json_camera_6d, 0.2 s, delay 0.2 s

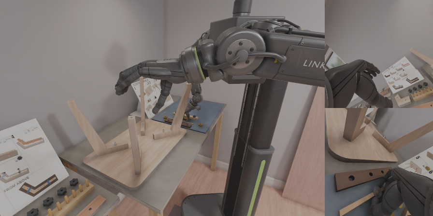R 151 100 1270, -1 92 39, -100 2 -6, 21, tips 14 16 90, 14 63 91, 5 37 62, -8 34 56, -18 33 50. L -47 -20 366, -50 74 45, 83 55 1, 67, tips 12 1 105, 17 -79 106, 3 -79 105, -11 -79 102, -23 -80 90. Base. Camera 605, -1 -92 -39
{"right": {"position": [0.151, 0.100, 1.270], "rotation": [0.064, 0.390, -0.919, -0.998, 0.018, -0.062], "gripper": 0.021, "thumb": [0.014, 0.016, 0.090], "index": [0.014, 0.063, 0.091], "middle": [0.005, 0.037, 0.062], "ring": [-0.008, 0.034, 0.056], "little": [-0.018, 0.033, 0.050]}, "left": {"position": [-0.047, -0.020, 0.366], "rotation": [0.237, -0.379, 0.895, 0.834, 0.551, 0.013], "gripper": 0.067, "thumb": [0.012, 0.001, 0.105], "index": [0.017, -0.079, 0.106], "middle": [0.003, -0.079, 0.105], "ring": [-0.011, -0.079, 0.102], "little": [-0.023, -0.080, 0.090]}, "base": [0.000, 0.000, 0.000]}

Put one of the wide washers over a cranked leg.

{"right": {"position": [0.152, 0.101, 1.270], "rotation": [0.064, 0.391, -0.918, -0.998, 0.019, -0.062], "gripper": 0.014, "thumb": [0.014, 0.021, 0.090], "index": [0.014, 0.058, 0.091], "middle": [0.005, 0.037, 0.062], "ring": [-0.009, 0.034, 0.056], "little": [-0.018, 0.033, 0.050]}, "left": {"position": [-0.047, -0.020, 0.366], "rotation": [0.237, -0.378, 0.895, 0.834, 0.551, 0.012], "gripper": 0.067, "thumb": [0.012, 0.001, 0.105], "index": [0.017, -0.079, 0.106], "middle": [0.003, -0.079, 0.105], "ring": [-0.011, -0.079, 0.102], "little": [-0.023, -0.080, 0.090]}, "base": [0.000, 0.000, 0.000]}
